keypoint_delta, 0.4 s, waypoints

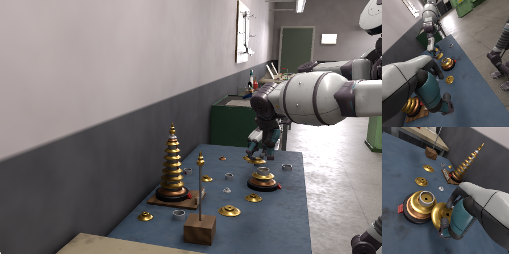R 318 499 1612, -3 100 -2, -82 -3 -57, 20, tips 24 29 134, 25 84 136, 9 56 78. L 279 360 1190, 1 100 3, -17 3 -99, 30, tips 24 -23 134, 24 -93 136, 9 -55 93. Base. Camera 603, 0 21 98, 100 -1 0

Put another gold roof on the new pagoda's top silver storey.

R489479466485499495514500506t501520492i503482491m500500500 L501500500498500495500500504t499500500i500499500m500500500 B500500500
